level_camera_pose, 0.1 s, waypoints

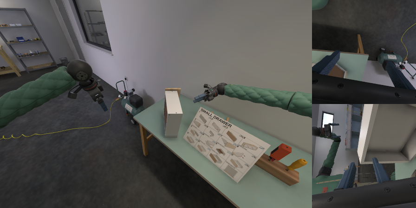R 287 469 635, -93 28 -26, 14 88 45, 40. L -313 379 487, 0 97 22, -68 -16 72, 110. Base. Camera 802, 0 62 78, 100 0 0
R572617409407528474514588545040 L422595372500597522432484572110 B500500500

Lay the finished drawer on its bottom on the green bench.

R563620415405518474510595531040 L414595368500598518421489561110
